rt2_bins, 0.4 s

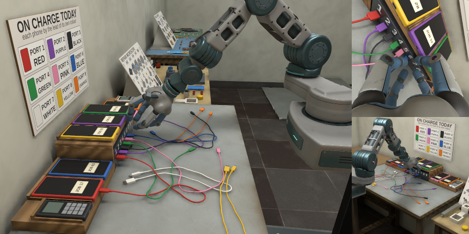R 672 -27 86, 69 0 -72, 21 -96 20, 25, tips 0 -22 158, 28 0 158, 0 22 157, -22 0 158. Base. Camera 433 862 530, 11 -90 -42, -99 -12 0

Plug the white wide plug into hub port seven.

0 127 128 129 128 128 128 217 128 129 128 122 128 127 128 128 128 128 128 128 128 128 128
